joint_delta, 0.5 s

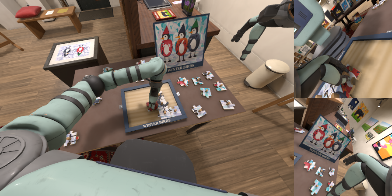R joints 93 80 -55 118 -134 102 -152, 502 -247 315, 0 0 -100, 100 0 0, 81, tips 13 -10 103, 18 89 104, 3 90 105. L joints 66 26 -59 85 148 -133 -55, 381 28 35, -4 1 -100, 100 8 -4, 4, tips 13 -32 105, 21 -49 105, 6 -48 105. Torso joints 220. Camera 144 -8 529, 48 13 -87, 18 -98 -4

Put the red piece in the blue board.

L495497500497493501496496t502491497i498506498m500504498
